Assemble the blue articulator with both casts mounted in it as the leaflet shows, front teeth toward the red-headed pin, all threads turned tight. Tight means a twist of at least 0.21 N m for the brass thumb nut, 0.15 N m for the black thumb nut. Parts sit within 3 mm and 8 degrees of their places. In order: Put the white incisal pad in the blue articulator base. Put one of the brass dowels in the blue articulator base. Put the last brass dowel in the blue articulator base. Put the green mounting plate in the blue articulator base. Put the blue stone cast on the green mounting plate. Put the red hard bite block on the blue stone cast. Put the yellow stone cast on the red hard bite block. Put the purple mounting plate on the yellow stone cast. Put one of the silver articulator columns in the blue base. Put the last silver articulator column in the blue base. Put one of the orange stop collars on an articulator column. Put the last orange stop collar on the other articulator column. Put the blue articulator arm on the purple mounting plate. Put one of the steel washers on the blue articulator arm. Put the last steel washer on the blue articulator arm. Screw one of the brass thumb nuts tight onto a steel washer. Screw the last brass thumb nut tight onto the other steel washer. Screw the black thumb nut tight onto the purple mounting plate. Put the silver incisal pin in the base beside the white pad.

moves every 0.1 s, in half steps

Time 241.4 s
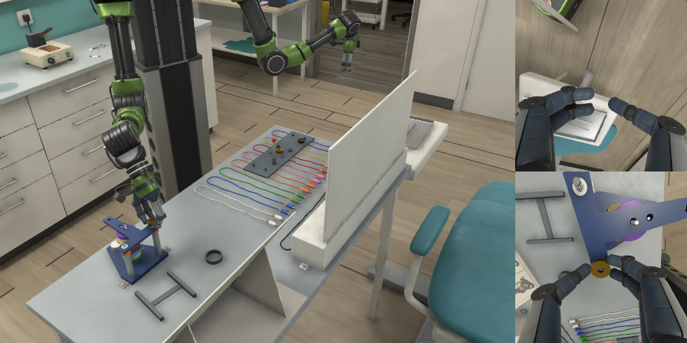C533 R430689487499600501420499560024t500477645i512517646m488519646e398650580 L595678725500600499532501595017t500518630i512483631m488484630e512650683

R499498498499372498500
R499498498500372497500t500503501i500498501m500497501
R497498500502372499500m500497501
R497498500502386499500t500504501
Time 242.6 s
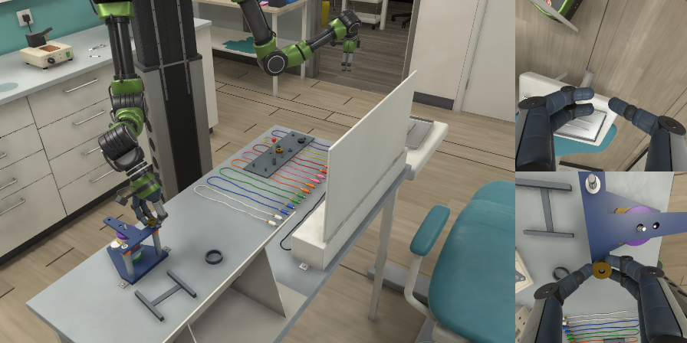C533 R430690486499600501424498565016t500482644i512514645m488515646e399650580 L595678725500600500532500595017t500518630i512483631m488484630e512651683

R497496503496586498500t500507498i500495499m500495499
R500496503496534498500t500499500i500501500m500501500
R500496503497468500500t500498500i500502500m500502500
R498498501500416500500t500498499i500504499m500503499
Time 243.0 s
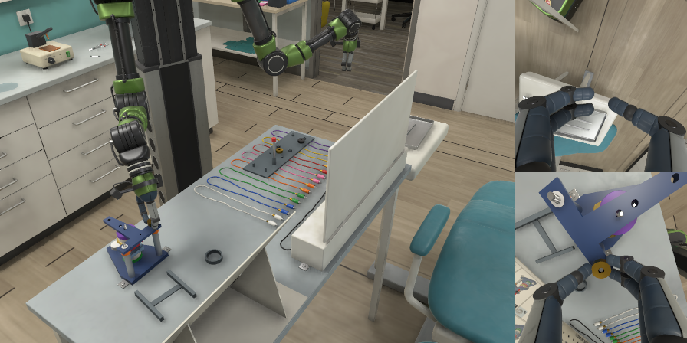C533 R430690486500600500446500584020t500479645i512516646m488517646e399651583 L595678725500600499532501595017t500518630i512483631m488484630e512651683

R497498500500384500500t500498500m500503500
R497498500499374498500t500499500i500502500m500503500
R499498498500372497500t500500499
R499498498500372497500t500503501i500499502m500497501
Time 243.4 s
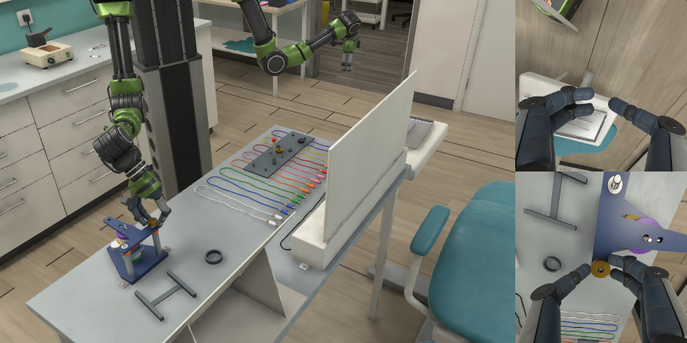C533 R430690487499600500406499534025t500477645i512519645m488520646e398648575 L595678725500600499532501595017t500518630i512483631m488484630e512650683

R499498498502372499500t500503501i500498501
R497498500502378499500
R498496501502416499500t500502499i500498499m500498499
Rt500513494i500491496m500491496
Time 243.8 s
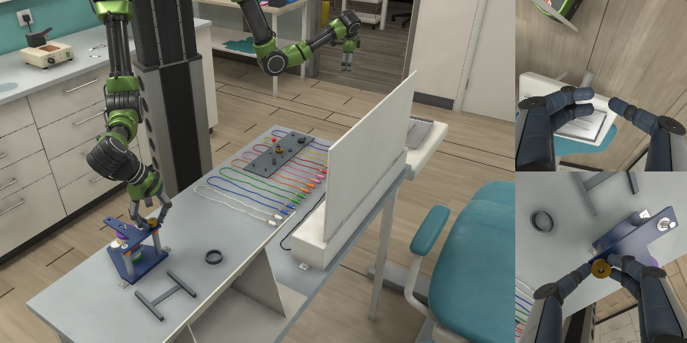C533 R430690486500600500411500454021t500479646i512518646m488517647e400642563 L595678725500600500532500595017t500518630i512483631m488484630e512650683

R498498501500488500500t500521490i500484493m500484493
R497498500500498500500t500517493i500487496m500487495
R497496500t500517493i500486495m500486494
Rt500518492i500486495m500485494
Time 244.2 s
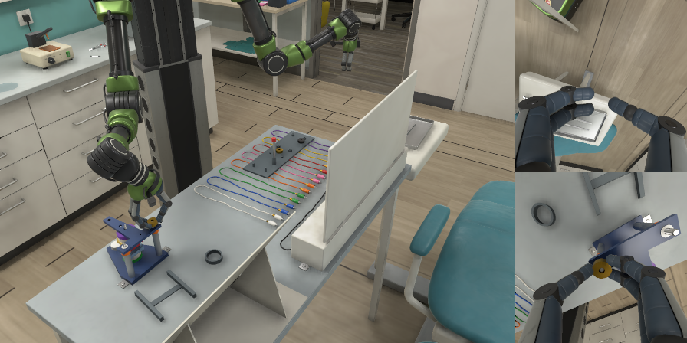C533 R430690486500600500414500449016t500482644i512515645m488516646e400642562 L595678726500600499532501595017t500518630i512483631m488484630e512651683

Rt500520492i500484494m500483494
Rt500519492i500485494m500484494
R497494500t500521491i500484494m500483493
Rt500520491i500485494m500484493
Rt500521491m500483493
Rt500523490i500483493m500482492
Rt500525488i500481492m500480491
Rt500524488
R497494500500524500500t500523489i500482492m500481491
R496496501500568500500i500483493m500481492
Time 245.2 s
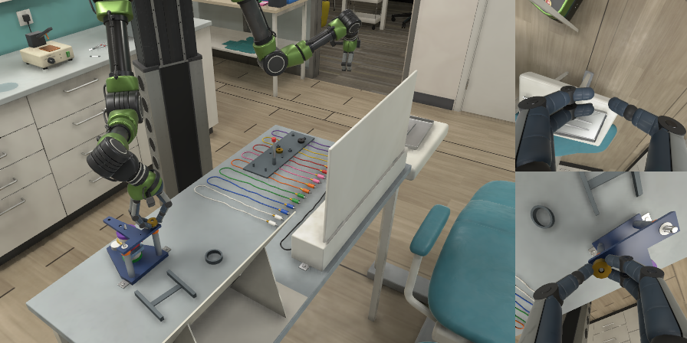C533 R430690486500600500410500456016t500482644i512514645m488515646e400642563 L595678725500600500532500595017t500518630i512483631m488484630e512651683

R496496501500606500500
R496494501500624500500
R496494501499630498500
R496496501497630500500t500522490m500483492
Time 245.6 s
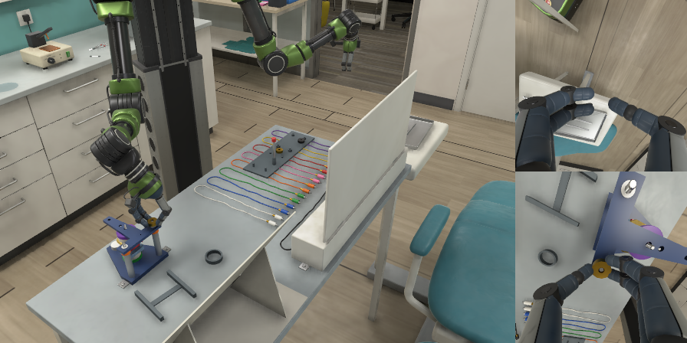C533 R430690486499600501405499530016t500482644i512514645m488515646e398648573 L595678725500600500532500595017t500518630i512483631m488484630e512651683

R497496503497630500500
R497496503497630500500
R498494501497606500500t500511496i500492497m500491497
R498494501497562500500t500501500i500499500m500500501
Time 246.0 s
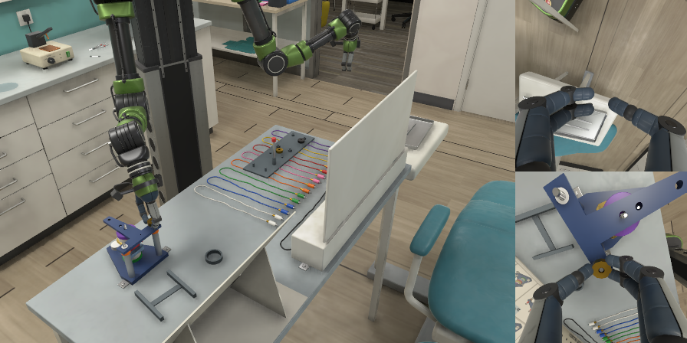C533 R430690486500600501448499586017t500481644i512515646m488515646e399651582 L595678725500600500532500595017t500518630i512483631m488484630e512651683

R498494501497500500500t500498500i500501500m500501500
R497496503499438498500t500497500i500502500m500502500
R496498501500396500500t500497499i500503499m500503499
R497500500502378499500
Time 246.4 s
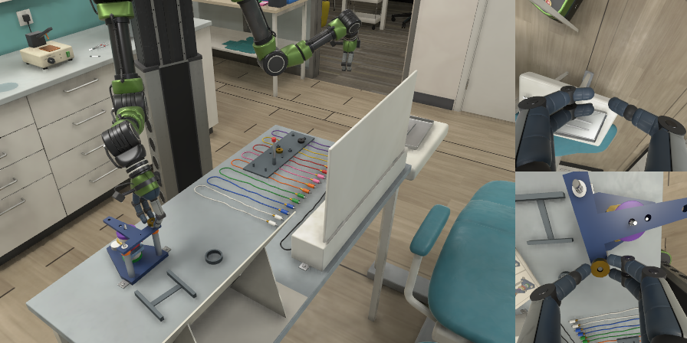C533 R430689487499600500420499560024t500477644i512517646m488518646e398650581 L595678726500600499532501595017t500518630i512483631m488484630e512650683

R499500498502372499500
R499500498500372497500i500501500
R500498500500370497500t500501501i500498501m500497500
R498498501502372499500t500501502
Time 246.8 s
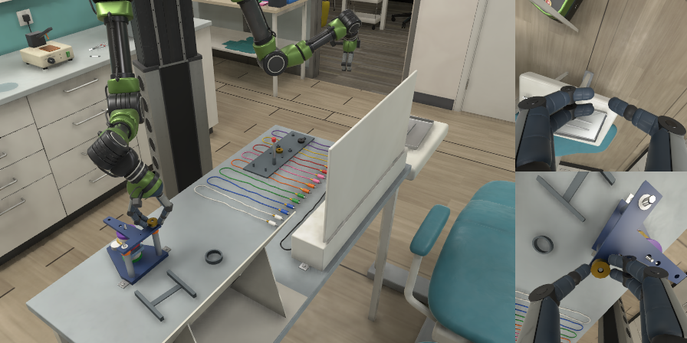C533 R430689486499600499401499484024t500477644i512518646m488518646e398646570 L595678725500600499532501595017t500518630i512483631m488484630e512650683

R498498501502420499500
R498498501502506499500t500499500i500501500m500501500
R497498503502580499500t500511496i500491497m500491497
R497498503500618500500t500520492i500485495m500485495
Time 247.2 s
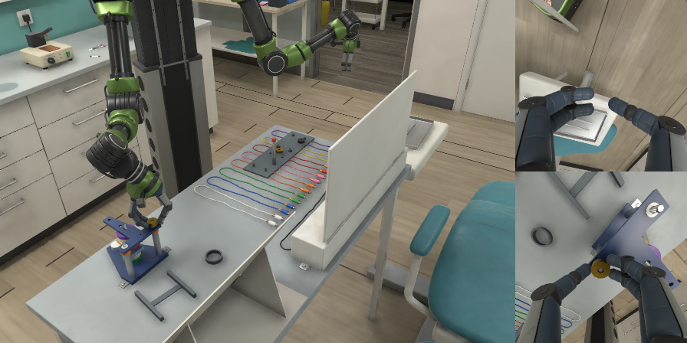C533 R430689486499600500400500490019t500479644i512515645m488516646e399645567 L595678725500600500532500595017t500518630i512483631m488484630e512651683

R497498503500628500500t500517494i500487496m500487496
R500498503500630500500t500519492i500488495m500485494
R500498503499630498500t500521491i500486494m500482493
R500498503497630500500t500523489i500484493m500480491
